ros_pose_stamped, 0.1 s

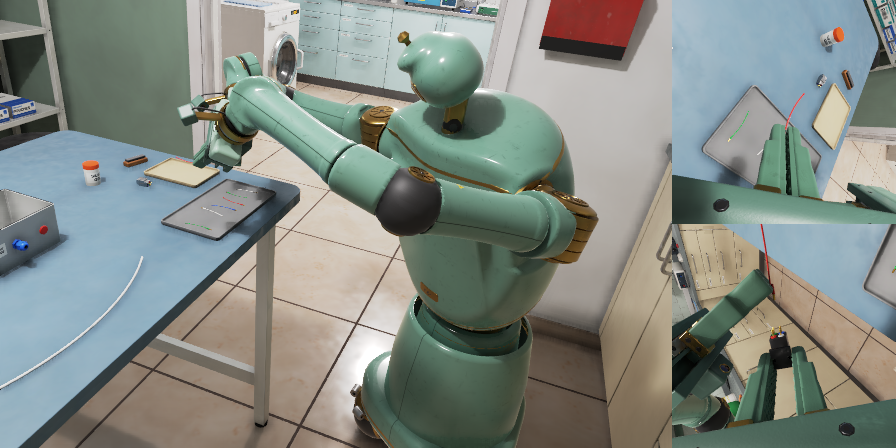R 545 -201 167, 39 75 -54, -18 -51 -84, 16. L 612 -205 167, 23 -68 -70, -41 -72 56, 1. Camera 906 673 548, -50 -72 -48, -84 53 9
right_pose: {position: {x: 0.5446, y: -0.2011, z: 0.1671}, orientation: {x: -0.859, y: 0.174, z: -0.132, w: 0.463}}
right_gripper: {position: 0.0158}
left_pose: {position: {x: 0.6120, y: -0.2053, z: 0.1668}, orientation: {x: 0.907, y: -0.156, z: 0.187, w: 0.343}}
left_gripper: {position: 0.0011}

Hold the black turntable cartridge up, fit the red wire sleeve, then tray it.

right_pose: {position: {x: 0.5400, y: -0.1812, z: 0.1699}, orientation: {x: -0.848, y: 0.189, z: -0.119, w: 0.480}}
right_gripper: {position: 0.0000}
left_pose: {position: {x: 0.6092, y: -0.1960, z: 0.1796}, orientation: {x: 0.901, y: -0.121, z: 0.174, w: 0.378}}
left_gripper: {position: 0.0002}
